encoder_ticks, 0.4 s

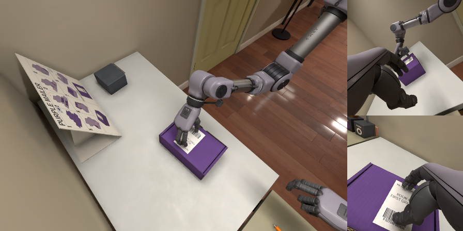R joints 24 -6 85 20 -78 -16, 592 -137 102, -9 24 -97, 92 39 1, 64, tips 14 8 124, 24 86 126, 5 89 126, -11 40 66, -27 38 59. L joints -6 34 126 81 -69 -46, 402 193 181, 16 -39 -91, -33 84 -42, 55, tips 15 -12 124, 24 -82 126, 5 -82 125, -11 -40 66, -27 -37 60. Torso joints 556. Base. Camera 800 99 746, -25 -46 -85, -91 40 4
2325,1983,3012,2278,1160,1866,64,14,8,124,24,86,126,5,89,126,-11,40,66,-27,38,59,1977,2436,3486,2975,1265,1520,55,15,-12,124,24,-82,126,5,-82,125,-11,-40,66,-27,-37,60,556,0,0,2048

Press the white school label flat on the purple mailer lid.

2316,1984,3019,2293,1193,1861,63,15,8,124,24,86,126,5,86,125,-11,40,66,-27,38,59,1976,2436,3487,2975,1265,1520,55,15,-12,124,24,-82,126,5,-82,125,-12,-40,66,-27,-37,60,556,0,0,2048
